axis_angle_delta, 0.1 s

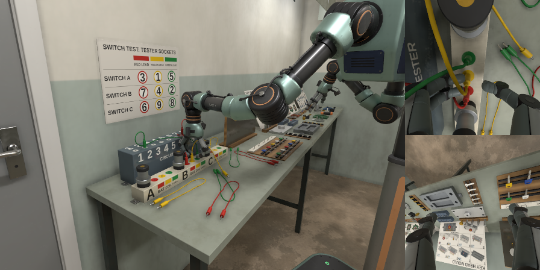R 428 -293 224, 42 -15 -89, -6 98 -19, 126, tips 0 -75 146, 12 74 147, -12 74 147. L 461 514 68, 0 0 -100, -94 -33 0, 27, tips 0 23 130, 12 -20 131, -12 -23 131. Base. Camera -305 993 420, 79 -54 -28, -56 -83 1

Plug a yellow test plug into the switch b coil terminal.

right position: 0.0 0.0 -0.1; rotation: 0.27 0.96 -0.04 0.1
left position: 0.1 0.0 0.2; rotation: -0.73 0.13 -0.67 0.1; gripper: 2.6; thumb: 0.0 -0.1 -0.1; index: 0.0 0.0 0.0; middle: 0.0 -0.2 0.1
base: 0.0 0.0 0.0
